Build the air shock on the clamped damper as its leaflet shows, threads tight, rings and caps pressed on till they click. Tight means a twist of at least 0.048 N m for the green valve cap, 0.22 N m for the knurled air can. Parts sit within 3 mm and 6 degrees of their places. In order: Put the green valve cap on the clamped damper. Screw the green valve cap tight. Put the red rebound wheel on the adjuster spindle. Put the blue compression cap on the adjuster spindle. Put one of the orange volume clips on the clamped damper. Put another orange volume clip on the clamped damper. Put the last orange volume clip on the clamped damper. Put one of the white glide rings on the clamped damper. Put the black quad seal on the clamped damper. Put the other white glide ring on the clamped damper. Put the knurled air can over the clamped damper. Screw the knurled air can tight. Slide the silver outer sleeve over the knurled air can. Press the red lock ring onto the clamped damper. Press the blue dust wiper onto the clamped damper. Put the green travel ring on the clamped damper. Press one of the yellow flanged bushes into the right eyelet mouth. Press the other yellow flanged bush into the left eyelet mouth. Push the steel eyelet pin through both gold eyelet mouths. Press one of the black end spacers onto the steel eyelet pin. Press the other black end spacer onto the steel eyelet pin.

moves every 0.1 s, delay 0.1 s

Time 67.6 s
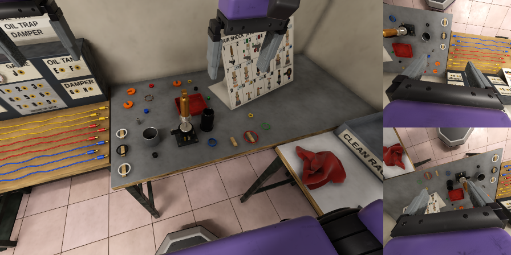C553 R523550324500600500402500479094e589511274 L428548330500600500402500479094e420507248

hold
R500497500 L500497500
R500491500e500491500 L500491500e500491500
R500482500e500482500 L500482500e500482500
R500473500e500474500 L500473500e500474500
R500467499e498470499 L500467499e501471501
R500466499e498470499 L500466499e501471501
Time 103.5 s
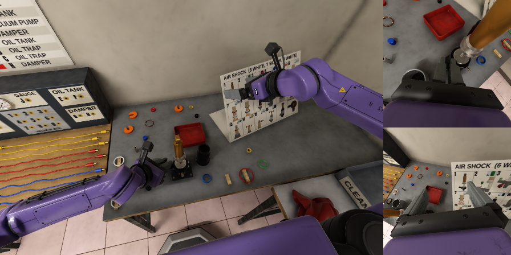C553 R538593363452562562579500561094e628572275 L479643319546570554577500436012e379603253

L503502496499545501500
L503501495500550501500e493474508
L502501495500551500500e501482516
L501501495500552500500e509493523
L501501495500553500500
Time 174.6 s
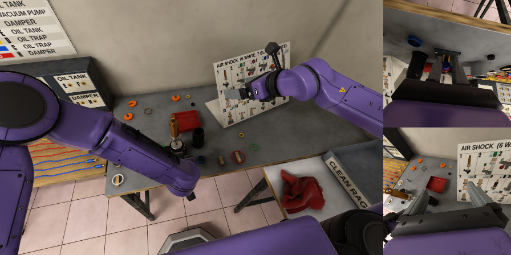C553 R538593363452562562579500561094e628572274 L488649322488579561402501480027e440542290

L490484484504489490500
L479479498506481484500
L466473514509472476500
L455469526511466470500
L449467533512462466500
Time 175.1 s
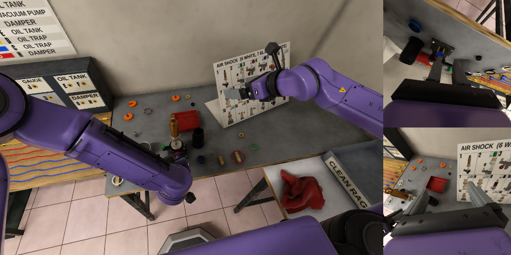C553 R538593363452562562579500561094e627572274 L480640322490576564414526456027e426539287

L447467535512461464539
L448470536512462463500
L451477538512463463500
L454489542512464462500
L457501547512464462500e451544483
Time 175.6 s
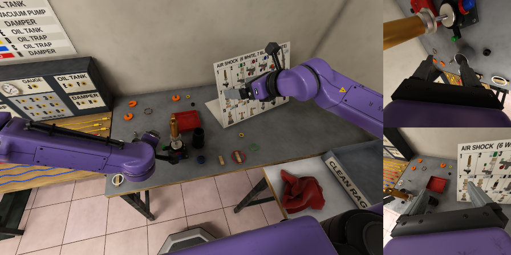C553 R538592363452562562579500561094e628572275 L458629339492569572478569431066e398544277

L458512551512465461500
L459519554512465460500
L460523555511466458500
L460524556511467457500
L461525556511468456500
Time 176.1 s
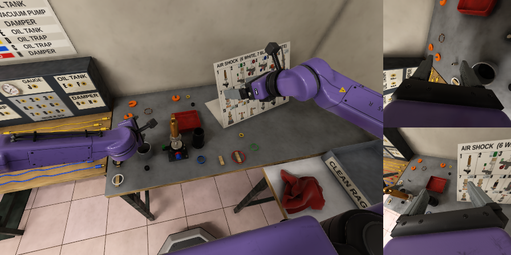C553 R538593363452562562579500561094e628572274 L442637361493562578550570449066e385565273

L461525556512468456500
L461525556511469455500
L462524556511470454500
L464523553510473456500
L468521549510476459500
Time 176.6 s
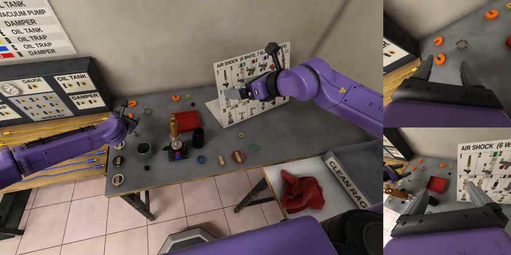C553 R538593363452562562579500561094e628572274 L428646381495556583594532485066e385584272

L474517538508481467500
L482512527506486476500
L491507515504492486500
hold
hold
